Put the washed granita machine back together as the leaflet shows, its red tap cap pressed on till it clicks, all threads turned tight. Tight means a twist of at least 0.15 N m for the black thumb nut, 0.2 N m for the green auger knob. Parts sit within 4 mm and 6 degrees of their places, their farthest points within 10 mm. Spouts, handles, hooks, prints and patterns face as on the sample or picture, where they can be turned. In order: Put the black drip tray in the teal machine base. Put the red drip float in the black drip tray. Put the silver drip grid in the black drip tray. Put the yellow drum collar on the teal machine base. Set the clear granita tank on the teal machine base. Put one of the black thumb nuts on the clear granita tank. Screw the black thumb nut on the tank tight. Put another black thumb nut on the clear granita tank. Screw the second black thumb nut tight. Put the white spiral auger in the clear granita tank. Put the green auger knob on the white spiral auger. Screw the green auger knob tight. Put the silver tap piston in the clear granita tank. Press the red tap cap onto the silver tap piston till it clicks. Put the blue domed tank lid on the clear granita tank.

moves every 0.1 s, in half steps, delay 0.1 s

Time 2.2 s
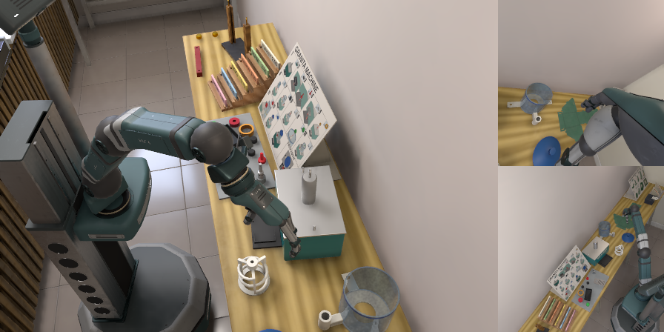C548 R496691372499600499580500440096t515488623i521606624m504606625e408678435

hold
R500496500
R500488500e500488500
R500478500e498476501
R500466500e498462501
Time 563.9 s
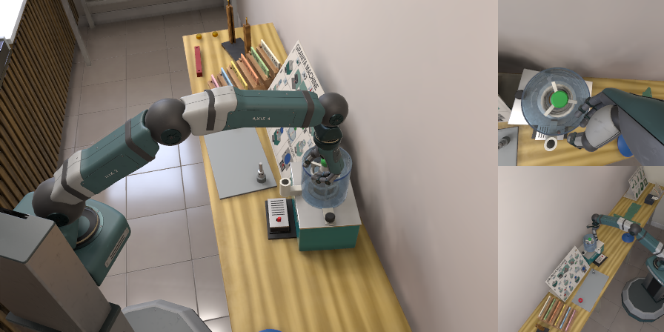C548 R526723443444579527570562464027t515527625i524574626m503563624e447655419

R511500545501376491500i500492499m504503501
R496504543499374492500m504506502
R489504526498378496500m503508503
R488502514498382501500m501502500
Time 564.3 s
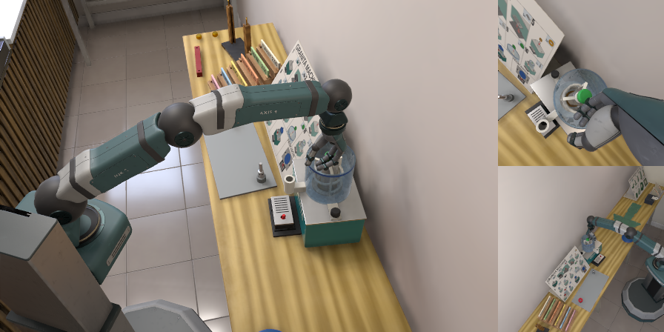C548 R528722449449582473573558537023t515527625i524565625m506564625e449661425

R482510523495380504500m502504500
R478514525494378507500m501507501
R479508511496380506500m500507502
R473502498498382505500m499500500
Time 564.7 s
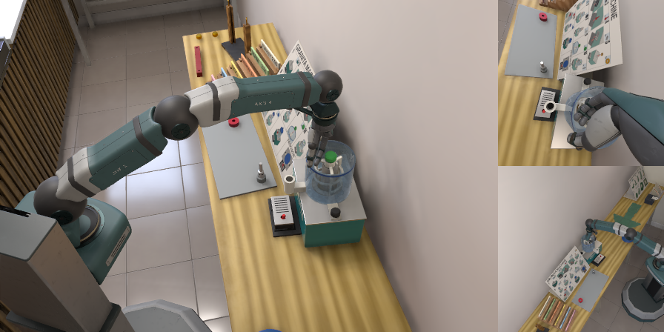C548 R527723451480581444530559575024t515527625i523566625m508566625e447659428

R466500491497382503500
R460506487498382505500t500507500i503495500m499494500
R461510480496388506500
R468510477498400505500t500507500i504498501m500496501
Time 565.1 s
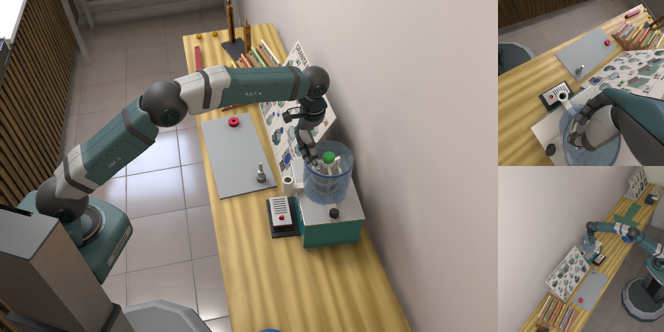C548 R525723451533580449460561569018t515530625i521563625m506562625e439647428

R480510483498440505500t500506500i503498501m501497501
R487510490498486505500t500506499i502498501m501498501
R494508496498532505500t500506499i502499501m501499502
R500506500500568504500t500506500i502498501m501499502
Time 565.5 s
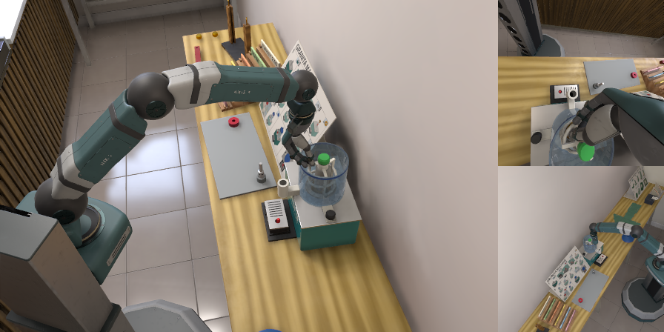C548 R523723450547579462440561552003t515537625i522555624m506553623e437644428

R510504504499594503500i502499501m500498501
R518502506499608503500t500503500i502499501m500497500
R521500504500614500500t500503499i501502501m500499500
R523500499500616500500t501508497i499498499m500497498
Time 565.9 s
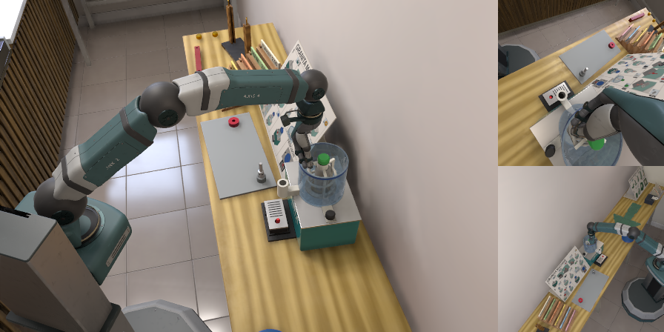C548 R524724450510580440486560579000t515541625i524553625m506552625e445655429

R524500494501616497500t501513495i498496498m499494497
R522500491502616495500
R523500484502616495500t500504499i500499500m499498500
R530506474504618498500m499500500
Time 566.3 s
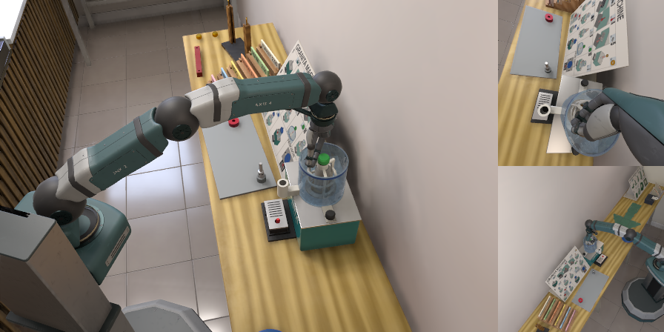C548 R525723451470580449542560568000t516544624i523552625m507550625e448661428

R528516469503620503500
R513514475501618506500t500505498
R502504480500618504500
R500502478500618504500
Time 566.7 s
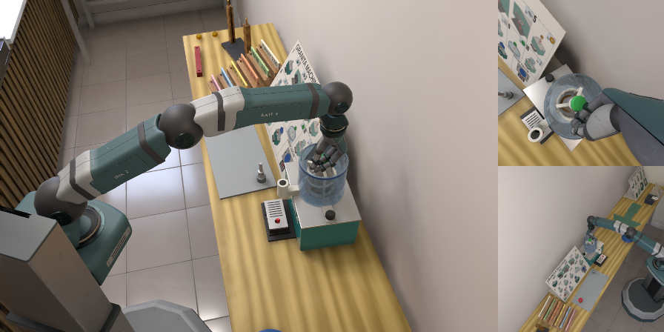C548 R529724447442581489579559515000t515543625i523552625m506550625e450662423

R494500476501616502500
R488500477500616500500
R481500482500616500500
R477504482501616502500
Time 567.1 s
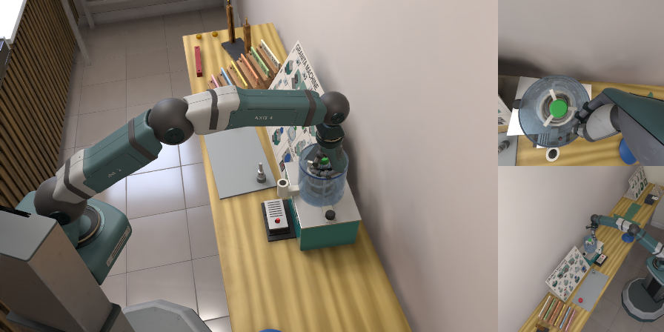C548 R528724445456580541559560446000t516542624i524553625m506548624e444650418

R475506487501616502500
R476504495500614500500
R477502501500610500500
R479502502500596500500
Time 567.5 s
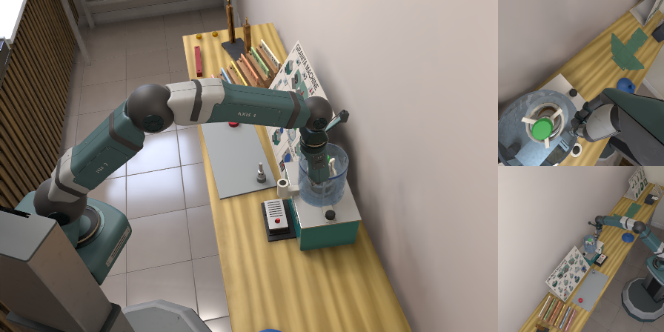C548 R525724443494580560509560421000t516542624i523552625m506548624e438642417

R487504501501560502500
R493502499499524503500
hold
Rt500504498m500502501
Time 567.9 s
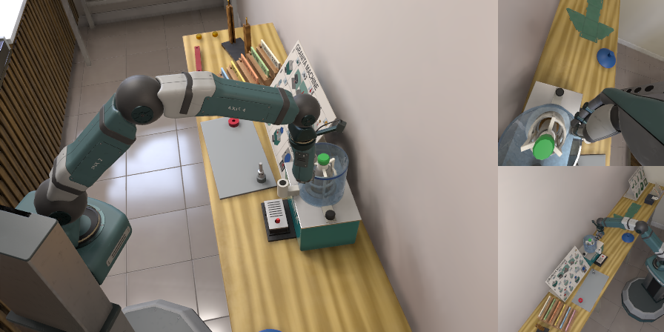C548 R524724443521580557473560425000t516542624i523550624m506548624e434638418

Ri500502500
Rt500499499i501506501m500507502
R495498498t500496500i501507501m500508502
R495488498500498500500t500481500i503520502m500521502
R496476495500494500500t500479501i501524502m500520502
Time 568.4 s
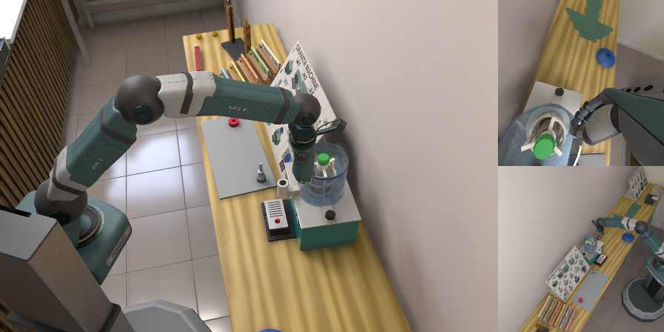C548 R524723444521580557473560425002t515537624i524553624m506553623e434638418

R497456493500478496500i500524501m500521501
R501444497501460491500i499519500m500513500
R506440504499440483500i499504500m500506501
R508444503497424477500i500498501m501501501
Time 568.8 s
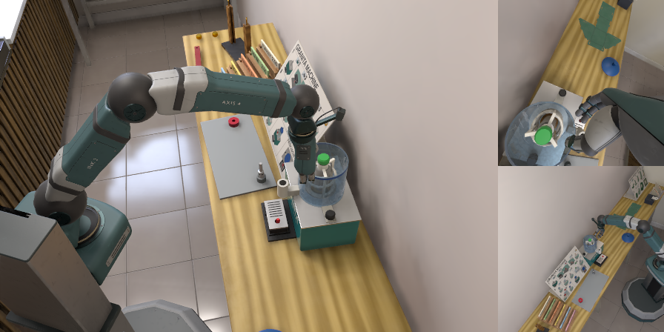C548 R524715443513579560490562422041t515520625i524578625m506574625e432636417

R508454503493414475500i500495500
R507464506490408472500t500501500
R506476508486406471500
R504482509480406469500
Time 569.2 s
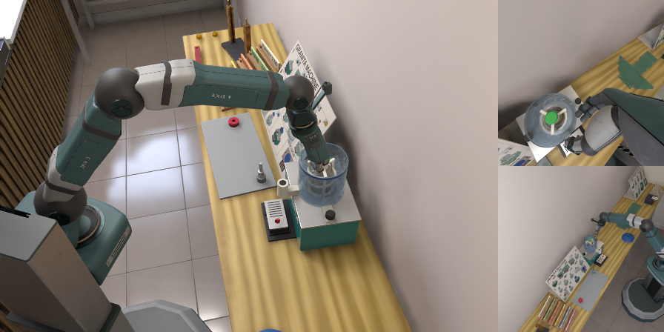C548 R524706444491581557549554431039t516519625i524573625m507574626e427631415

R504492509478406468500
R503498512473408468500
R501506513470410469500
R499514513467412468500
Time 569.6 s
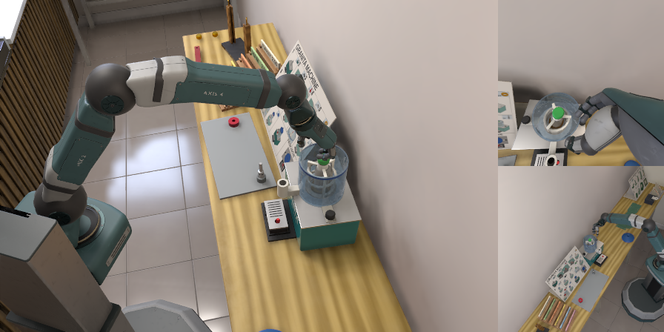C548 R525705445480593531592529473039t516520625i524573625m507573626e424629415

R497522514464414467500
R495530513462418466500
R494540511462424466500
R491548510463430468500
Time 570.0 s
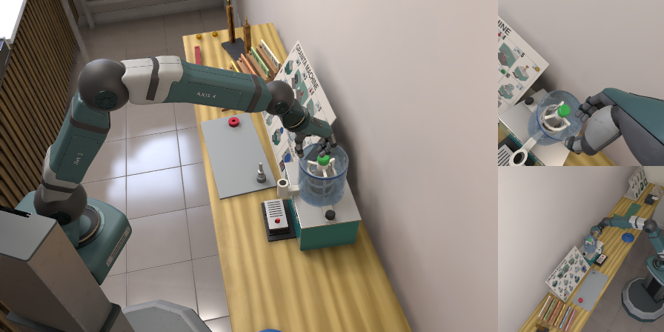C548 R525710446494600496596506527039t516520625i524573625m507573626e421627416

R493558509467444475500
R494562507474458481500
R497552503484476487500
R499534503493490494500t499505500i500496501m500494500
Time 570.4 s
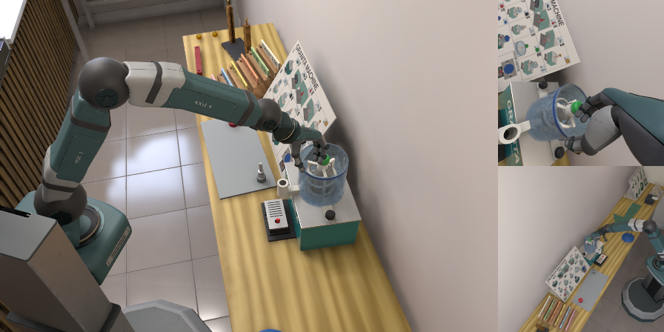C548 R525723447518596476580500561039t516520625i524573625m507573626e421627418

R498518501
R498510501500500500500t500505500i500495500m500494500
Rt500505500i500493500m500494500
Rt500505500i500493500m500495500
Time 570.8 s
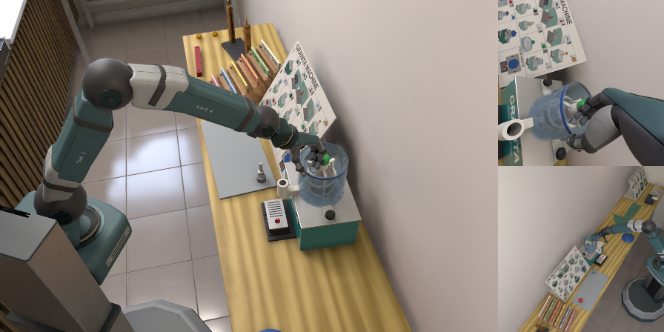C548 R524725447519595476579500562027t515526625i524568626m506566626e422628418

Rt500505500i500494500m500495500
Rt500505500i500493500m500494500
Rt500500499i500493500m500494500
Ri500493500m500494500
